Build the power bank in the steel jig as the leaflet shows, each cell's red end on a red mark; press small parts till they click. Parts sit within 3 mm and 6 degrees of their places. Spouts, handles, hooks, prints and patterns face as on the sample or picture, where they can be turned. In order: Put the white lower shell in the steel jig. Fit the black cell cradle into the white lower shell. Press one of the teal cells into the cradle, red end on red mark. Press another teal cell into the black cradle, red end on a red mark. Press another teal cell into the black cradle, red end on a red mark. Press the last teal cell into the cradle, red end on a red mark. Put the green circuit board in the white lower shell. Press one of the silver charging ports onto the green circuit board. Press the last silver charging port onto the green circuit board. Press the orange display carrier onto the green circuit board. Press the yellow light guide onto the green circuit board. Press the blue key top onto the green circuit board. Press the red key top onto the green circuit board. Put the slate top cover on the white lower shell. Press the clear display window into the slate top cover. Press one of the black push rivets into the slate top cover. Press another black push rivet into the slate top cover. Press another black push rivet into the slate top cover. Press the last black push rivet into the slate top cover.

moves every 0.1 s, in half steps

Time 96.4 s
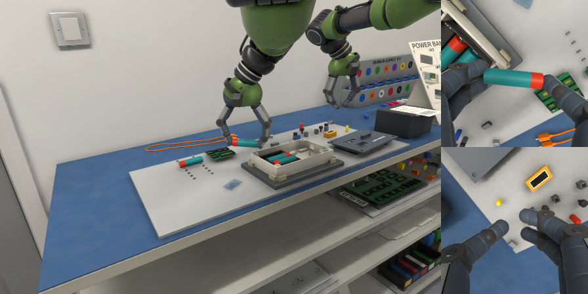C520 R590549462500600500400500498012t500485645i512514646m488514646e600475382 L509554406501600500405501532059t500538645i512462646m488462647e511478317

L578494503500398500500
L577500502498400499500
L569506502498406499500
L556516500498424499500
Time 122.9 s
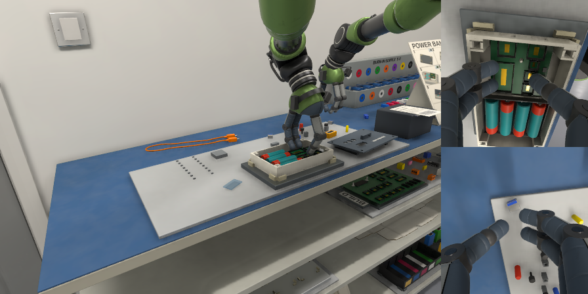C520 R591558485503600497544496410012t500485645i512514646m488514646e605473389 L545562410498600502546502411033t500525645i512475647m488475647e519469348

hold
hold
R500506497500494500500 Li500509497m500509497
R500518500500490500500 Lt500493498i500506498m500506498
R500530500500488500500 Lt500500499i500501499m500501499
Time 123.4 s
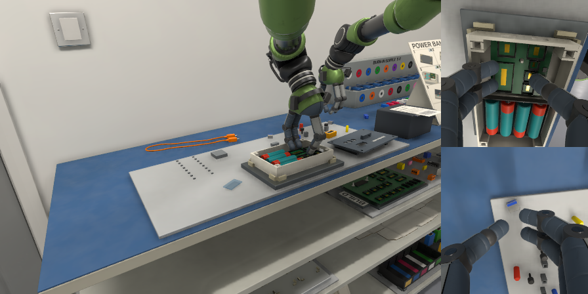C520 R591558485503600497545496411012t500485645i512514646m488514646e605473390 L545562410499600502546502411033t500525645i512475647m488475647e519469348

R500538500498488499500 L500496497t500504500i500497499m500497499
R501538498 L500484497t500505501i500497500m500497500
R500532497 L498468496500498500500
R501520496 L488448496500492500500t500502500
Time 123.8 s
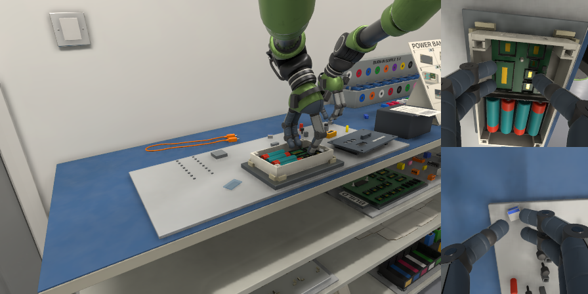C520 R591565485504600496551495414012t500485645i512514646m488514646e605472394 L545560410498600502546502411040t500529646i512472647m488472647e519470347

R500508497t500504500i500497500m500497500 L471438497500484500500
Rt500505500i500496500m500496500 L437442500500464500500
Rt500505500i500496500m500496500 L404454501501444498500t500496500i500504500m500504500
Rt500505500i500496500m500496500 L374472502500426497500t500488500i500512500m500512500
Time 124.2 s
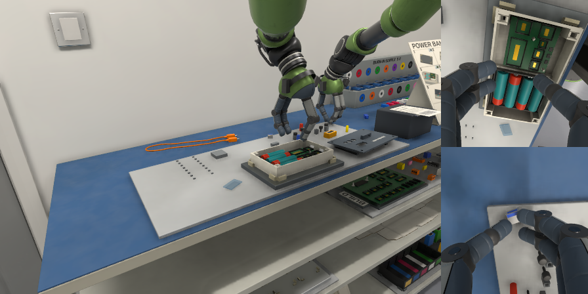C520 R591567485503600496551495414005t500489646i512511646m488511646e605471395 L537551410498600502560502420040t500529645i512472647m488472647e515473341

Rt500501500i500495500m500496500 L360486502500418497500i500512500m500512500
Ri500495500m500496500 L351492503500414497500t500494500i500504500m500504500
Ri500494499m500495500 L351494503500414500500t500496499i500504499m500504499
Rt500504498i500497498m500499499 L356496504500414500500t500497500i500504500m500504500
